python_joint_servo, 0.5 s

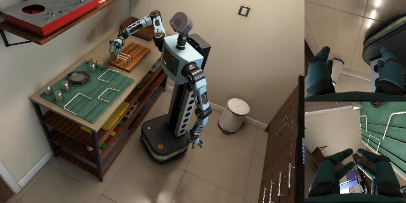R joints 67 120 -90 117 4 43 -98, 403 -385 1068, 71 65 -25, -31 -3 -95, 8, tips 19 -13 130, 19 12 129, -19 12 129, -19 -10 129. L joints -13 33 -75 43 -122 17 -22, -64 328 447, -31 -5 -95, 70 -68 -19, 112, tips 19 66 131, 19 -66 131, -19 -66 131, -19 66 131. Torso joints 712. Base. Camera 955 1068 2128, -39 -58 -72, -87 48 10
right.servo_j([1.170, 2.089, -1.575, 2.049, 0.065, 0.755, -1.705])
right.gripper.move(0.008)
right.move_thumb(0.019, -0.013, 0.130)
right.move_index(0.019, 0.012, 0.129)
right.move_middle(-0.019, 0.012, 0.129)
right.move_ring(-0.019, -0.010, 0.129)
left.servo_j([-0.218, 0.569, -1.311, 0.745, -2.131, 0.294, -0.385])
left.gripper.move(0.112)
left.move_thumb(0.019, 0.066, 0.131)
left.move_index(0.019, -0.066, 0.131)
left.move_middle(-0.019, -0.066, 0.131)
left.move_ring(-0.019, 0.066, 0.131)
torso.move(0.712)
base.move(0.000, 0.000, 0.000)

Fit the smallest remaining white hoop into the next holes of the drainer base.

right.servo_j([0.941, 1.854, -1.250, 1.871, -0.151, 0.900, -1.117])
right.gripper.move(0.013)
right.move_thumb(0.019, -0.015, 0.131)
right.move_index(0.019, 0.015, 0.131)
right.move_middle(-0.019, 0.015, 0.131)
right.move_ring(-0.019, -0.015, 0.131)
left.servo_j([-0.219, 0.569, -1.310, 0.745, -2.132, 0.294, -0.384])
